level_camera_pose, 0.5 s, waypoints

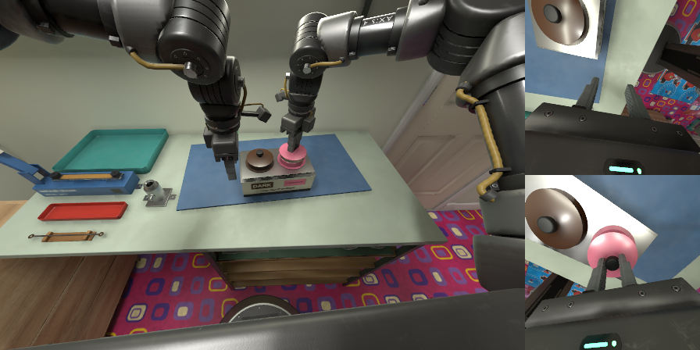R 103 368 453, 0 100 0, 64 0 77, 23. L -78 324 314, 0 100 0, 9 0 -100, 48. Camera 540, 0 75 66, 100 0 0
R526592363500600500564500577023 L481581328500600500509500400048

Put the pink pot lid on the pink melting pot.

R526594364500600500564500577000 L480581328
